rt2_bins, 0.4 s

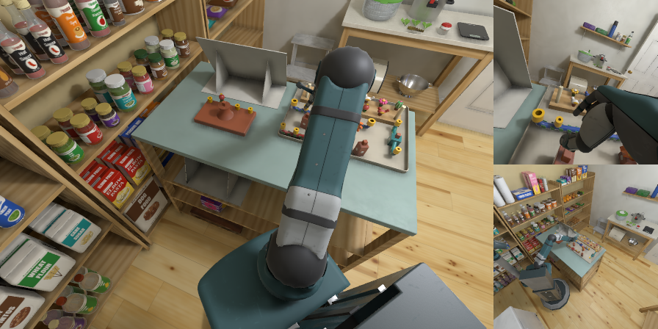R 565 -483 124, 41 2 -91, 33 -94 12, 27, tips 15 18 124, 15 76 125, 6 44 74. Base. Head -29 54. Camera 4 138 768, 51 -28 -81, -48 -88 0

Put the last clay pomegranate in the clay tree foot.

0 97 61 127 126 113 96 184 128 128 128 128 128 128 128 128 128 128 128 128 128 128
